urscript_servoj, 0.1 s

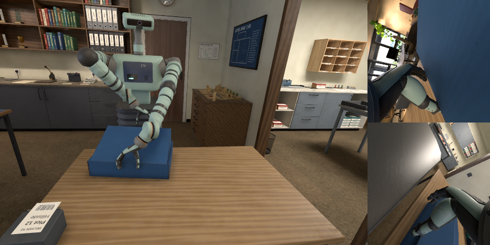R joints 101 19 -123 129 18 -48 101, 234 40 159, 17 -1 -99, 4 100 0, 70, tips 12 -2 105, 18 80 105, 4 80 106. L joints 76 6 -126 25 -6 42 56, 580 -5 73, 30 -3 -95, 7 100 -1, 67, tips 11 0 105, 17 -79 105, 4 -80 105. Torso joints 371. Base. Camera 1305 133 566, -93 14 -35, 13 99 5
servoj([1.7669, 0.3335, -2.1479, 2.2508, 0.3133, -0.8356, 1.7640]) # right
rq_move(33) # right
set_thumb([0.012, -0.002, 0.105]) # right
set_index([0.018, 0.080, 0.105]) # right
set_middle([0.004, 0.080, 0.106]) # right
servoj([1.3350, 0.1071, -2.1925, 0.4304, -0.1056, 0.7323, 0.9809]) # left
rq_move(42) # left
set_thumb([0.011, 0.000, 0.105]) # left
set_index([0.017, -0.079, 0.105]) # left
set_middle([0.004, -0.080, 0.105]) # left
set_torso([0.371])
set_base([0.000, 0.000, 0.0000])

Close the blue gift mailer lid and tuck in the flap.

servoj([1.7837, 0.3716, -2.1552, 2.2183, 0.2875, -0.7511, 1.7303]) # right
rq_move(32) # right
set_middle([0.003, 0.080, 0.105]) # right
servoj([1.3341, 0.1077, -2.1909, 0.4319, -0.1046, 0.7287, 0.9798]) # left
rq_move(41) # left
set_thumb([0.013, 0.001, 0.105]) # left
set_index([0.017, -0.080, 0.105]) # left
